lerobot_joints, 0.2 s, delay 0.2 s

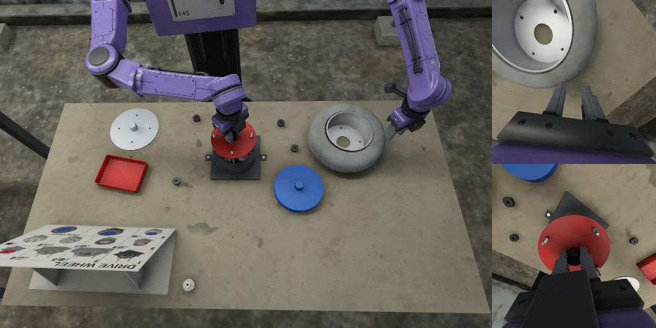R joints 82 7 97 79 -61 -116 71, 498 51 159, 0 0 -100, 62 -79 0, 25. L joints 126 51 14 66 -26 -73 28, 533 549 126, 0 0 -100, -33 94 0, 32. Torso joints 730. Base. Camera 968 67 957, -42 1 -91, 11 99 -3
{"right_j1.pos": 81.5, "right_j2.pos": 7.4, "right_j3.pos": 97.4, "right_j4.pos": 78.7, "right_j5.pos": -60.7, "right_j6.pos": -115.9, "right_j7.pos": 71.0, "right_grip.pos": 26, "left_j1.pos": 126.3, "left_j2.pos": 51.2, "left_j3.pos": 13.8, "left_j4.pos": 66.3, "left_j5.pos": -26.1, "left_j6.pos": -73.3, "left_j7.pos": 28.5, "left_grip.pos": 34, "t1.pos": 729.8, "forward.pos": 0.0, "left.pos": 0.0, "turn_left.pos": 0.0}

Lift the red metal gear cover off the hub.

{"right_j1.pos": 87.1, "right_j2.pos": 7.1, "right_j3.pos": 98.3, "right_j4.pos": 78.2, "right_j5.pos": -53.2, "right_j6.pos": -120.2, "right_j7.pos": 73.7, "right_grip.pos": 0, "left_j1.pos": 126.4, "left_j2.pos": 51.2, "left_j3.pos": 13.8, "left_j4.pos": 66.4, "left_j5.pos": -26.1, "left_j6.pos": -73.4, "left_j7.pos": 28.5, "left_grip.pos": 34, "t1.pos": 729.3, "forward.pos": 0.0, "left.pos": 0.0, "turn_left.pos": 0.0}
